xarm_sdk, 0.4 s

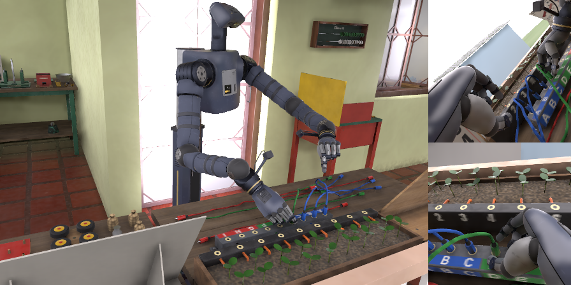R 620 -422 55, 45 51 -73, 77 -64 3, 16, tips 15 25 125, 15 69 126, 6 43 73, -9 39 65, -22 40 58. L 643 -188 156, 30 -57 -77, -18 76 -63, 15, tips 15 -26 124, 15 -68 125, 7 -44 74, -10 -40 66, -22 -39 60. Base. Camera 919 -1349 611, -51 80 -32, 83 55 4
right.set_servo_cartesian([620.4, -421.6, 55.0, 177.7, -43.2, 51.8])
right.set_gripper_position(138)
right.move_thumb(15.1, 25.4, 124.7)
right.move_index(14.9, 69.1, 125.7)
right.move_middle(6.3, 42.8, 72.7)
right.move_ring(-9.5, 39.5, 64.7)
right.move_little(-21.9, 39.8, 58.0)
left.set_servo_cartesian([642.7, -188.5, 155.6, -140.6, 7.4, -160.7])
left.set_gripper_position(133)
left.move_thumb(15.1, -25.7, 124.2)
left.move_index(14.8, -67.9, 125.3)
left.move_middle(6.5, -43.6, 74.1)
left.move_ring(-9.6, -40.0, 65.8)
left.move_little(-21.6, -38.7, 59.9)
base.move(0.0, 0.0, 0.0)

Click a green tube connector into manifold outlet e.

right.set_servo_cartesian([619.1, -423.8, 59.8, 177.7, -43.2, 51.8])
right.set_gripper_position(133)
right.move_thumb(14.9, 25.7, 124.7)
right.move_index(14.7, 68.5, 125.6)
right.move_middle(6.1, 44.0, 74.2)
right.move_ring(-9.5, 40.5, 66.4)
right.move_little(-21.2, 39.6, 58.9)
left.set_servo_cartesian([642.6, -188.5, 155.5, -140.6, 7.4, -160.7])
left.set_gripper_position(137)
left.move_thumb(15.1, -25.7, 123.9)
left.move_index(14.6, -67.6, 125.3)
left.move_middle(6.4, -43.8, 74.2)
left.move_ring(-9.7, -39.2, 65.7)
left.move_little(-21.5, -38.7, 60.0)
